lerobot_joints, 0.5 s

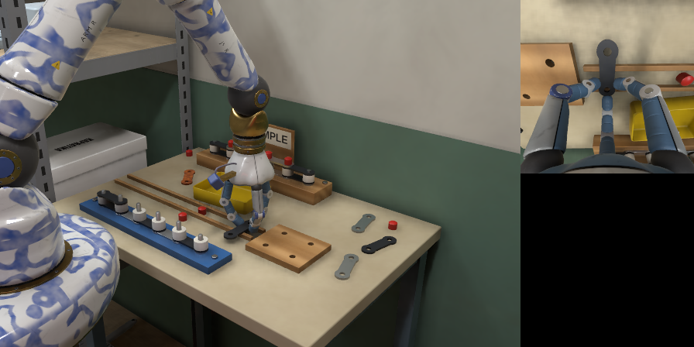R joints 17 33 4 114 -3 33 -70, 471 -99 19, 1 0 -100, 51 86 1, 23, tips 0 -20 147, 16 10 147, -17 10 146. Torso joints 516. Base. Camera -257 -718 536, 71 58 -40, 63 -77 0
{"j1.pos": 16.9, "j2.pos": 32.6, "j3.pos": 3.9, "j4.pos": 114.1, "j5.pos": -3.3, "j6.pos": 32.8, "j7.pos": -70.0, "grip.pos": 16, "thumb_x.pos": 0.0, "thumb_y.pos": -19.7, "thumb_z.pos": 146.8, "index_x.pos": 16.2, "index_y.pos": 9.6, "index_z.pos": 147.1, "middle_x.pos": -17.5, "middle_y.pos": 10.2, "middle_z.pos": 146.4, "t1.pos": 516.0, "forward.pos": 0.0, "left.pos": 0.0, "turn_left.pos": 0.0}

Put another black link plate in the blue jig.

{"j1.pos": 16.9, "j2.pos": 32.7, "j3.pos": 3.9, "j4.pos": 114.1, "j5.pos": -3.3, "j6.pos": 32.8, "j7.pos": -70.0, "grip.pos": 4, "thumb_x.pos": 0.0, "thumb_y.pos": -6.9, "thumb_z.pos": 140.0, "index_x.pos": 0.9, "index_y.pos": -0.5, "index_z.pos": 137.9, "middle_x.pos": -3.3, "middle_y.pos": 1.5, "middle_z.pos": 138.1, "t1.pos": 516.0, "forward.pos": 0.0, "left.pos": 0.0, "turn_left.pos": 0.0}
